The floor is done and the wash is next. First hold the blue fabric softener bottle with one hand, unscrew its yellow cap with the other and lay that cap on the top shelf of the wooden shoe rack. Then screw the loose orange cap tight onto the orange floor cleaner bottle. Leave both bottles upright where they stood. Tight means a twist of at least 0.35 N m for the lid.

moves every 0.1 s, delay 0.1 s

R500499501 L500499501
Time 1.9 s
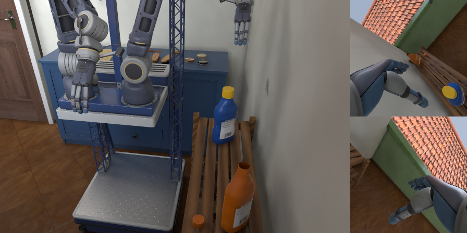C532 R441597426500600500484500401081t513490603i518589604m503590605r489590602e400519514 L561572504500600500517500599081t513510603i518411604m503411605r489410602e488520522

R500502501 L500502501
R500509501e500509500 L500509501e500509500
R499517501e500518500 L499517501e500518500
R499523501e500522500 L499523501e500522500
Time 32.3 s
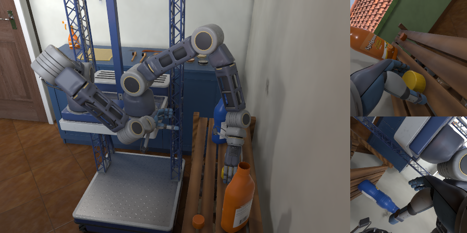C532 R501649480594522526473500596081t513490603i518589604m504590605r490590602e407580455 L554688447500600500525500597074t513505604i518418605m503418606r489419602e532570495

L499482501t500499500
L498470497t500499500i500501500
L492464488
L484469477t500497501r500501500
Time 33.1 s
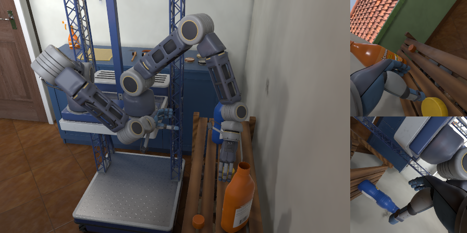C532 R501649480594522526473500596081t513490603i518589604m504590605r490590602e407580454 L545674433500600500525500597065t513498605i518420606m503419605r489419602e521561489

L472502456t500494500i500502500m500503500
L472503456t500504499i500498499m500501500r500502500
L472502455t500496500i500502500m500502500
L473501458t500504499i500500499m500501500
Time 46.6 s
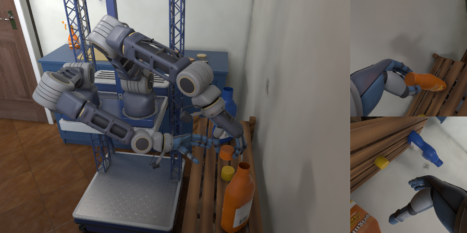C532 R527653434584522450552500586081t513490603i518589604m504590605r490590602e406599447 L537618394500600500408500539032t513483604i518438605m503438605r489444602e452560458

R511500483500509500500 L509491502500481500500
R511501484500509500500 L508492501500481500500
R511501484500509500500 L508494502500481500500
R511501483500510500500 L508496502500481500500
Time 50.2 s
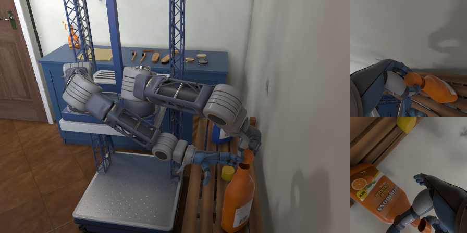C532 R542656408556521420582500557081t512469589i518610590m503611591r489611588e427602451 L551622395500600500423500436032t513483604i518438605m503438605r489444602e475589439

R512508482499497500500
R512508481e508536499
R511508483500499500500e513526503 Le500504498
R510506486e515515507 Li498513498m501508497
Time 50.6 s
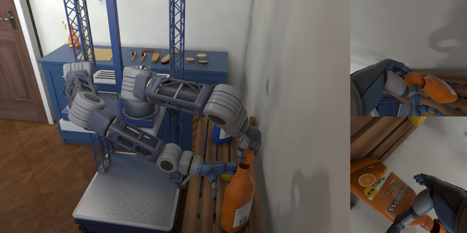C532 R547660400559521422580500560081t512469589i518610590m503611591r489611588e428617449 L551622395500600500423500436032t513483604i518438605m503438605r489444602e475589439

R507504490
R505501495
R503499498
hold
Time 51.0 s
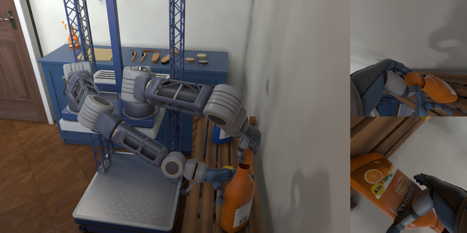C532 R550662396559521422579500561081t512469589i518610590m503611591r489611588e435621452 L551622395500600500423500436032t513483604i516438606m504438605r489444602e475590439

hold
Rt500503504i500494505m500494505r500495504
Rt500504505
Ri500494505m500494505r500495504
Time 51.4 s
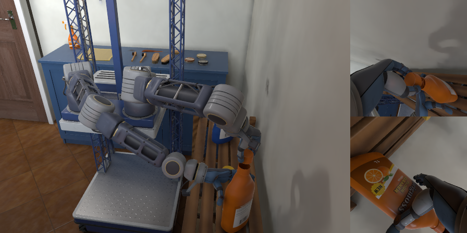C532 R550662395559521422579500561081t512470591i518608592m503609594r489609590e435621452 L551622395500600500423500436032t513483604i516438606m504438605r489444602e475590439

Rt500503502i500493504m500493504r500495504
Ri500493504m500493504r500496504
Rt500502501i500494504m500494504r500495504
Rt500503502m500495503r500495504
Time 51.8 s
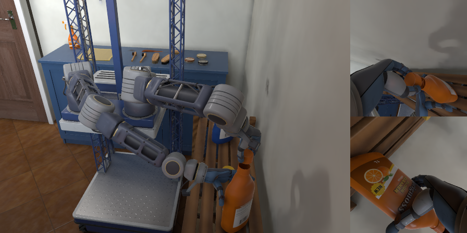C532 R550662396559521422579500561081t512474594i518599598m503600599r489603594e435621452 L551622395500600500423500436032t513483604i516438606m504438605r489444602e475590439

Rt500504502i500497502m500495503r500494504
Rt500504503i500495503m500495503r500494504
Rt500504503i500495503m500495503r500493503
Rt500505503i500496503m500495503r500493503
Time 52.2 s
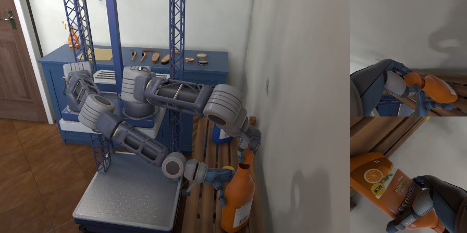C532 R550662396559521422579500561081t512479597i518595601m503595603r490596599e435621452 L551622395500600500423500436032t513483604i516438606m504438605r489444602e475590439

Rt500505502i500499501m500499500r500494502
Rt500504502i500500499r500501500
Rt500504502r500502499 Lt500481495i500512497m501508498
Rt500508503i500490504m500496502r500499500
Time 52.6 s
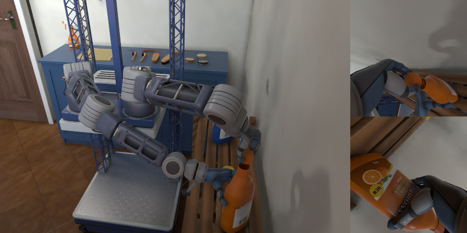C532 R551662396559521422579500561081t512483600i518595602m503593603r489592601e435621452 L551622395500600500423500436032t513483604i516438606m504438605r489444602e475590439

Rt501522505i499481506m500491502r500497501
Rt501536504i499473506m500486502r500495501
Rt501539503i499474505m500487501r500496501
Rt501541502i499473504m500486501r500491502
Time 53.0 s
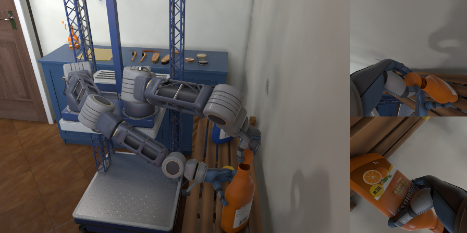C532 R550662396559521422579500561081t512486601i518589604m503589605r489590601e435621452 L551622395500600500423500436033t512483604i517439606m504438605r489444602e475590439

Ri500475504r500491502
Rm500486501
Rt501540502
hold
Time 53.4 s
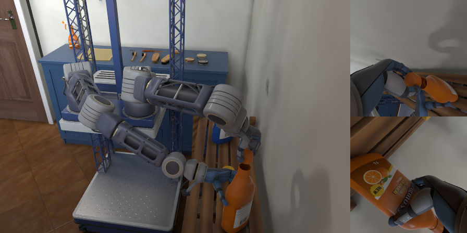C532 R550661396559521422579500561081t512487602i518588604m503589605r489589602e435621452 L551622395500600500423500436033t512483604i517439606m504438605r489444602e475590439

L500499501
L500500499
L500502498
L500503497
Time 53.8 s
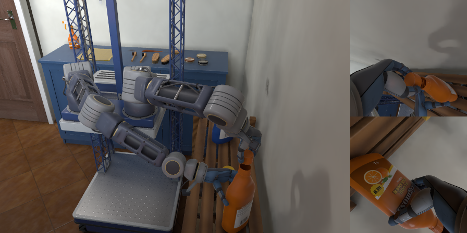C532 R550661396559521422579500561081t512488602i518589604m503589605r489589601e435621452 L551623394500600500423500436033t512483604i517439606m504438605r489444602e475590439

L500503499
Rt500537501m500484501r501490502 L500504501
L500504501
L500504501
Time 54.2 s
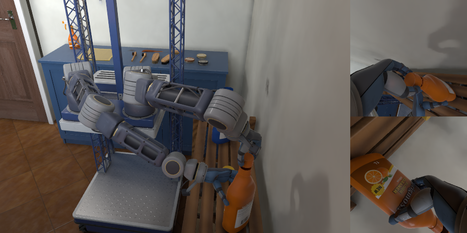C532 R550661396559521422579500561081t513489603i518590604m503590605r489590601e435621452 L551625393500600500423500436033t512483604i517439606m504438605r489444602e476592438

L500505501
L499505501
L499504501t502480495m500508498
L499504501
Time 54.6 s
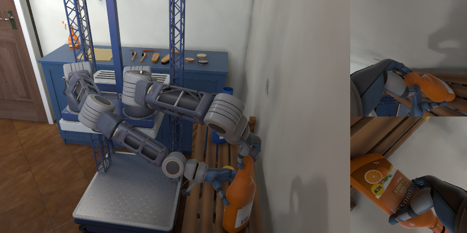C532 R550661396559521422579500561081t513489603i518590604m503590605r490590601e435621452 L551627393500600500423500436033t512483604i517439606m504438605r489444602e475593438

Rt499535501m501483501r500489503 L499505501
L499504501
L499504501
L500504501
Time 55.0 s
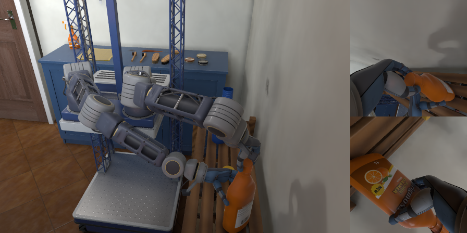C532 R550661396559521422579500561081t513489603i518590604m504590605r489590602e435621452 L551629393500600500423500436033t512483604i517439606m504438605r489444602e474593438

L500505501
L500504502
L499502501
L499500501
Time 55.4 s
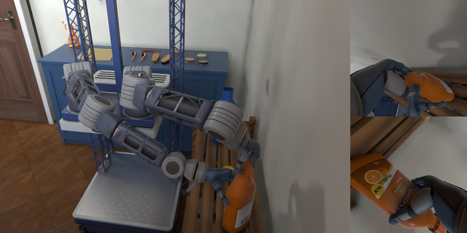C532 R550661396559521422579500561081t513489603i518590604m504590605r489590602e435621452 L552632393500600500423500436033t512483604i517439605m504438605r489444602e474594437

hold
Rt498534501
L499500501500501500500
L499500501500509500500
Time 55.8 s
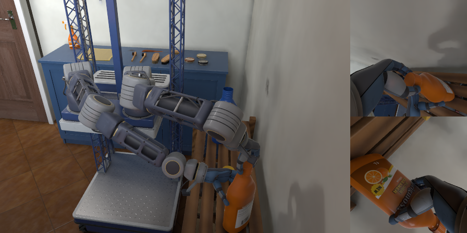C532 R550661396559520422579500561081t513489603i518590604m504590605r489590602e435621452 L552632393500600500423500436033t512483604i517439605m504438605r489444602e474594437

L498500501500520500500
Rt498533501m500482501r501490502 L498500501500533500500
R499499501 L498500500500543500500e465470512
L497500501500549500500
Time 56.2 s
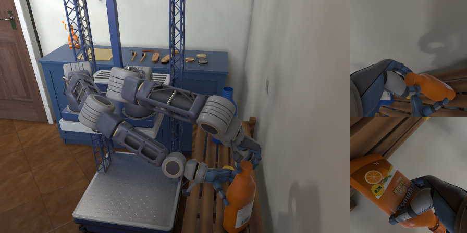C532 R550661396559521422579500561081t512489603i518590604m503590605r489590602e435621452 L551632393500600500405500468032t513483604i517438605m504438605r489444602e465589438

L497500501500550500500
L497501502500550500500
L497502502500549500500
R500499501 L497502503500547500500e547454543
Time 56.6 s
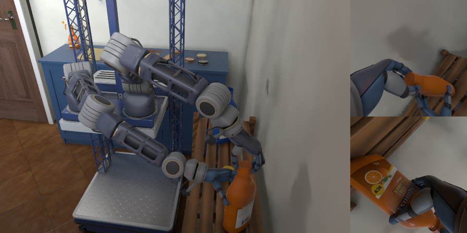C532 R550661396559521422580500561081t512489603i518590604m503590605r489590602e435621452 L551632393500600500408500539032t513483604i517438605m504438605r489444602e462569450

L497502502500546501500
L498502502500546501500
Rt497532501r501489503 L498501503500547500500e554492531
R499499501 L498501503500548500500
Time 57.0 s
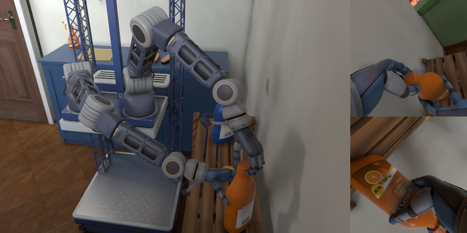C532 R550661396559521422580500561081t513489603i518590604m503590605r489590602e435621452 L550632394501600500454500589032t513483604i517438605m504438605r489444602e483553467

L498501503500549501500
Rt496531501r502488503 L499501503500545501500
L500501503500537501500t500481496i501511498m500507499
L500501502500524501500t500491498i500505499m500503499
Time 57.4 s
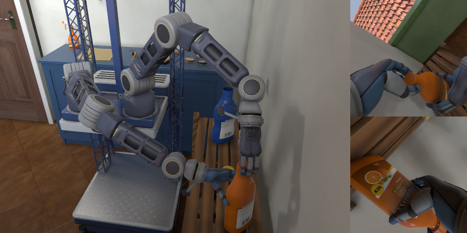C532 R550661396559521422580499561081t513489603i518590604m502590605r489590602e435621452 L550632394501600499519500598032t513483604i517439605m504438605r489444602e502557473

Rm502481501 L501501501t500501500i499500500m500500499
L501501501501496501500t500502500i499498500m500498500r500498500
L501501501500484501500t500503500i500496500m500495500r500495500
L500500501500471501500t500509500i500489500m500489501r500488500
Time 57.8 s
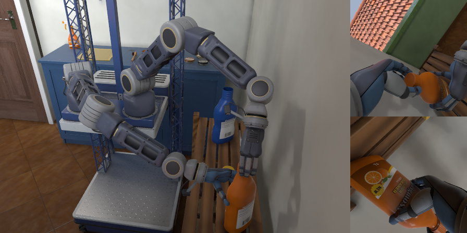C532 R551661396559521422579500561081t512489603i518590604m503590605r489591602e436621452 L550632394501600500527500596037t513486604i516437605m504437605r489443602e506560473

L499499501500460501500t500509500i501490500m500492500r500488500
L500498501500453500500t500506500i501494500r500488500
L501499502500452500500e453492482
L501499501500454500500t500499500
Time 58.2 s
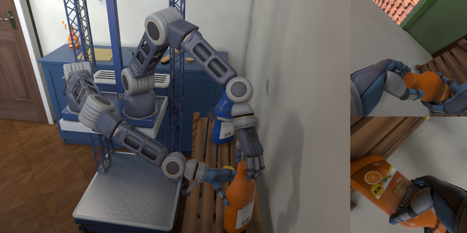C532 R550661396559521422579500561081t512489603i518590604m503590605r489591602e435621452 L550633394499600500467500594054t513494604i517428605m503428605r489430602e494554472

L500499501500455500500
L500499501501455500500
L500498500501454499500
Rt497530501r501487503 L500497500500453499500
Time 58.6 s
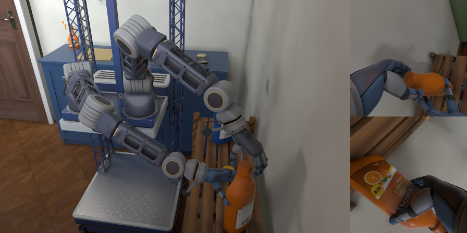C532 R550661396559521422579500561081t512489603i518590604m504590605r489591602e436621452 L551633394499600500415499553053t513493604i517428605m503428605r489427602e472558459

L500497500500452499500
L500498501501451499500
R500499501 L499499501501450500500
L500500502500453500500e526543481
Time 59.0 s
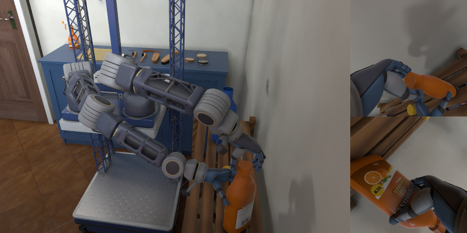C532 R550661396559521422579500561081t512489603i518589604m504590605r489591603e435621452 L551632394500600500401500485053t513493604i517428605m503428605r489427602e459580442

L500500502500460500500
R499499502 L499500502500471500500
L500499503500485500500
hold
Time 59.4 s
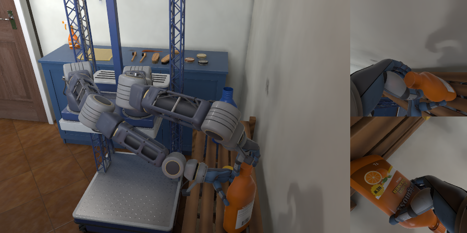C532 R550661396559521422580500561081t512489603i518589604m504590605r489591603e435621452 L551632394500600500422500438053t513493604i517428605m503428605r489427602e471594437

R499499501 L499499501
hold
hold
Rt498530501i498475504r501486502 Lt500494500i500504500m500505500r500505500
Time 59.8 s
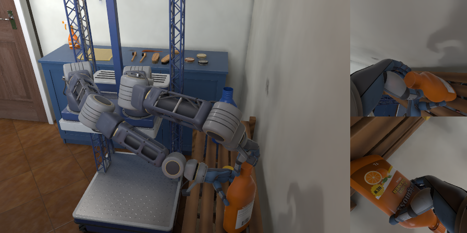C532 R550661395559521422579500561081t512489603i518589604m504590605r489590603e436621452 L551632394500600500423500436053t513493604i517428605m503428605r489427602e472594437

L500499501
Li500504500m500505500r500505500
Lt500496500i500505500m500505500r500505500
Lt499496500i500505500m500505500r500505500
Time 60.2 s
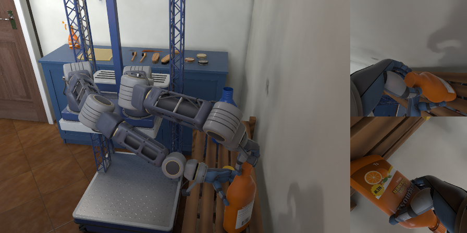C532 R550662395559521422579500561081t512489603i518589604m503590605r489590602e435621452 L551633394500600500423500437043t513488604i517432605m503433605r489432602e473594437

Li500505500m500505500r500505500
Lt500501500i500505500m500505500r500505500
Rt499530502m501480502 Li500505500m500505500r500506500
Li500506500m500499500r500506500
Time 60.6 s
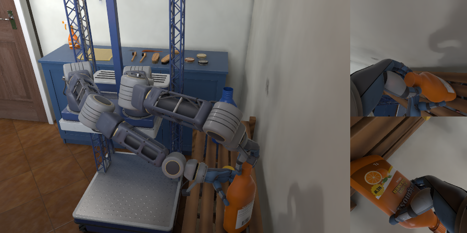C532 R550662396559521422579500561081t512489603i518589604m503590605r489590602e435621452 L551633394500600500423500437037t513487605i517438606m503439605r489439602e473594437

Lt500497500i500502500m500501500r500505500
Lt501480497i500509498m500504499
Lt503467490i500516495m500509497
R499499501 L499499501500502500500t502473493i500514496m500507498
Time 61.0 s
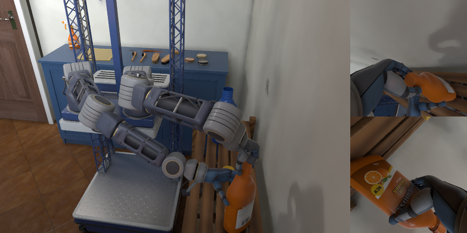C532 R550661396559521422579500561081t513489603i518589604m503590606r489590602e435621452 L551633394500600500423500437033t513486605i518440606m503440605r489444602e473594437

R499499501 L499498502500511500500t502473492i499516495m500508497
L500498501499522500500t501472491i499518494m500510497
L499498501499533500500
L499498501500541499500t501473491i499517495m501509497e470471512
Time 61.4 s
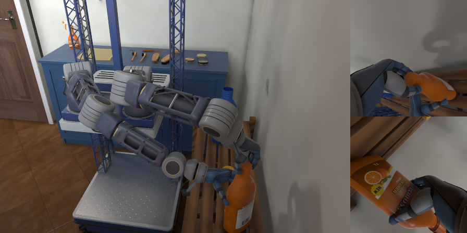C532 R550661396559521422580500561081t512489603i518589604m503590606r489590602e435621452 L551633394499600499410499456032t514484604i518440605m503440605r489444602e467591438

L499499501500545499500t501470490i499519494m501509497
L499499501500545500500t502467487i499521493m501511496
L499499501500545500500t502463485i500523492m501512496
L499500501500546500500i500524492
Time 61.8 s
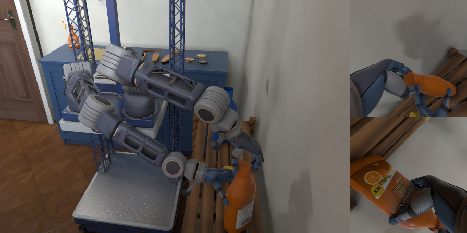C532 R550661396559521422580500561081t512489603i518589604m503590606r489590602e435621452 L551633394500600500402500520031t514483604i517440605m503440605r489444602e459575445

L499500502500546500500
L499499502500542500500e549466539
L499499501500532500500
Rt498531502r502486503 L499499501500523501500
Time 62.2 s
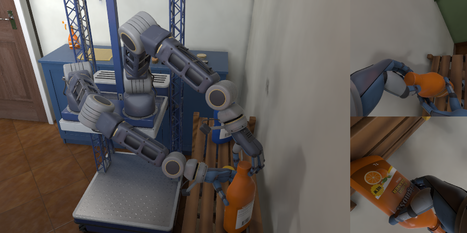C532 R550661396559521422580500561081t512489603i518589604m503590606r489590602e435621452 L551633394501600500432500574031t514483604i519440605m504440605r489444602e475556462

L500499501500519501500
L500499502500518501500
L499499502500518501500
L499499502500519500500
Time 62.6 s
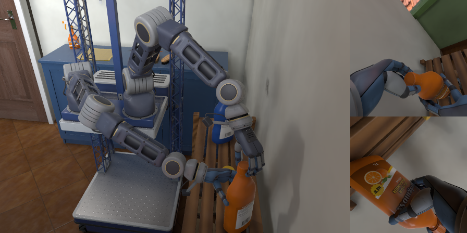C532 R550661396559521422580500561081t513489603i518589604m503590606r489590603e435621452 L551633394500600500456500590031t514483604i519440605m504440605r489444602e486553469

L499499501500519500500
L499499501500518500500
L499499502500518501500t498463484
L499499502500519501500
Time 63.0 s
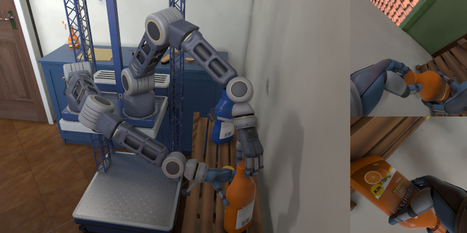C532 R550661395559520422580500560081t513489603i517589604m503589606r489589603e435621452 L551633394501600499481501598031t518483604i518439606m503441605r489444602e494554473

L499499502500519500500
L499499502500518500500t494463484i499526490
Rt496531502 L499499501501513500500
L499499501501509500500
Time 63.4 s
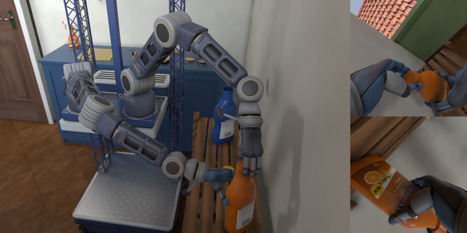C532 R551661395559521422580500560081t513489603i517589604m503589606r489589603e435621452 L551633394500600499506501600030t520483604i517438606m503441605r489444602e501556474

L498499502500508501500t491464484
L499499502500508501500
L499499502501507500500
L499499502501507500500t489464484
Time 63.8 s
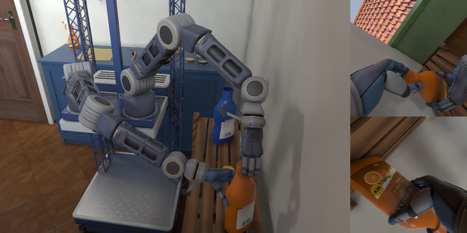C532 R551661395558521421580500560081t513488603i517589604m503589606r489589603e435622452 L551633394500600499515501599030t520482604i516438605m502441605r489444602e504558474

L499499502501508500500
Rt495531502i500476504 L499499502501508500500
L498499502501507500500t487464484
L499499502500508500500
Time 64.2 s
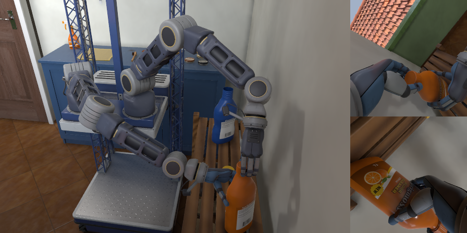C532 R551661395558521421580500559081t513488603i518588604m503589606r489589603e435622452 L551633394500600499524501597030t520482604i516438605m502441605r489444602e505559473

L499499502500508500500
L499499502501507500500
hold
hold
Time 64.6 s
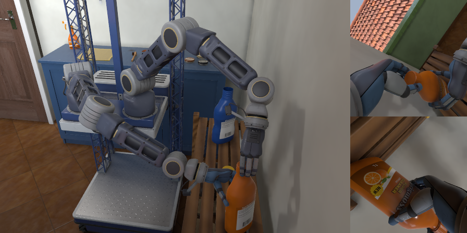C532 R551661395558521421581500559081t513488603i518588605m503589606r489589603e435622452 L551633394500600499531501595030t519482604i516438605m502441605r489444602e507561473

L500499501501499500500
L502499500501495500500
L503499499501492500500
L504499499500492500500
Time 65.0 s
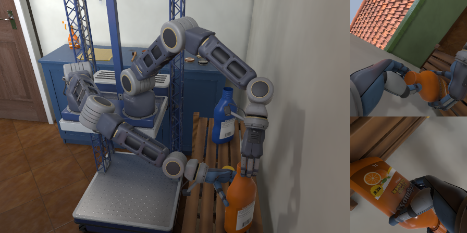C532 R551661395558521421581500559081t512488603i518588605m503589606r489589603e436622452 L551633394500600499525501597031t517482604i516438605m502441605r489444602e507560473

L504499500500493500500
L504499500501495500500t494471490i501521494m501510497
L503498500501497500500t497490498i500507499m501504499
Lt501501500i499499500m500499500r500499500
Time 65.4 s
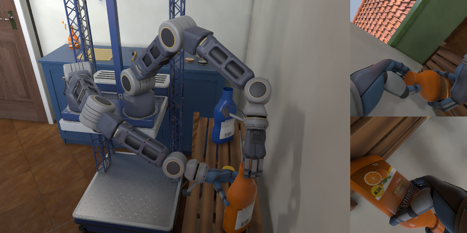C532 R551662395558521421580500559081t511488602i518588605m504589606r490589603e436621452 L552633393500600500514500599031t515483604i517438605m503440605r489444602e505560473

Lt501503500i499496500m500497500r500496500
Lt500504499i499495500m499495500r500494500
Lt498516499i500483499m500484500r500482500
L499499501t497516500i501485500
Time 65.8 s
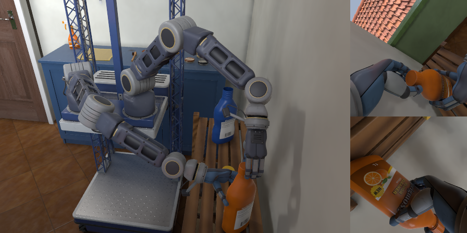C532 R550662395559521422580500560081t510488602i518588605m504589606r490589603e435621452 L553633393500600500514500599040t516487604i516433606m503436605r489440602e505560472

Rt499531502r500487502 Lt497511500i501492500r500486500
Lt498503500r500493499
Lt499499500
Rt500531502
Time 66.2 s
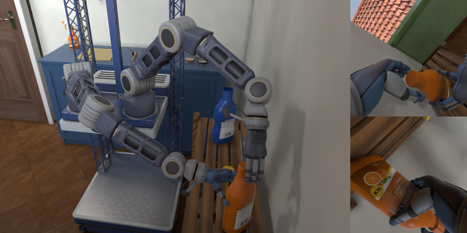C532 R550662395559521422580500561081t511488602i518588605m504589606r490589603e435621452 L553633393500600500514500599065t513500604i517422606m503423605r489424602e505560472

Lr500499500
Rt500524503i499483504m500486501r500490502 L500497501
Rt499508502i500494502m500495501r500497501 L500487501
Rt499499500i500501500m500501500r500501499 L499476502t500501500i500499500m500498500r500498500
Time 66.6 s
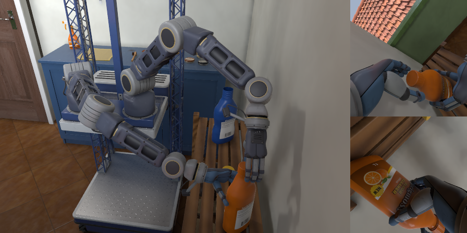C532 R550662395559521422580500561081t512488602i518589604m503589606r489589603e435621452 L553632393500600500514500599064t513499604i517422606m503423605r489422602e505560472

Rt499497499i500502499m500503498r500503498 L496465502
Rt499497499i500504498m500505497r500505497 L493459502t500504500i500496500m500496500r500496500
Rt500492495i500515489m500515489r500513492 L489463503
Rt503482486i500524480m500516488r500516490 L487471503t500504500i500496500m500496500r500496500e486489504
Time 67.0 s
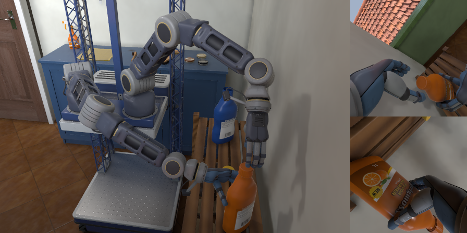C532 R550662396559521422579500561081t511483600i518591604m503593604r489593600e435621452 L551617393500600500514500599069t513502604i517420606m503420605r489419602e502556474

Rt501484486i500519484r500512492 L488480503
R499498502t501492491i500509492m500509493r500509493 L491486503
R495496508500501500500t500499498i500501501r500506495 L495493503
R491492514m500503498e478499490 Le499499501
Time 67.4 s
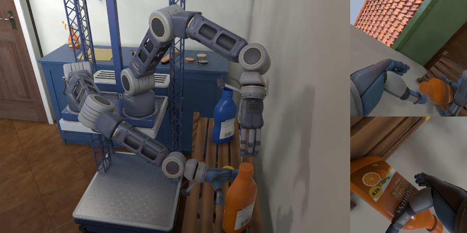C532 R550661396559521422580500561081t513468589i518612588m503609592r489608590e435621452 L547610394500600500514500599075t513505604i517417606m503417605r489416602e497552476

R489489519500501500500e482483493 L499499501
R488488522t499501500
R486489520499502500500i500499500
R487490519500502500500
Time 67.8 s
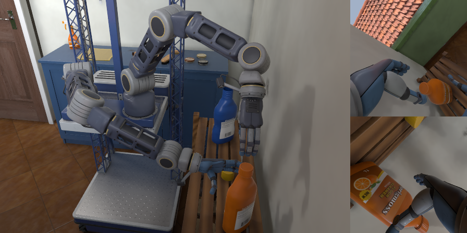C532 R545657404558521421581500559081t513469589i518611590m503611591r489611588e428614449 L547610394500600500514500599075t513505604i517417606m503417605r489416602e497552477

R489491518
R491493514500501500500t501500500
R493494510
R496496506500501500500
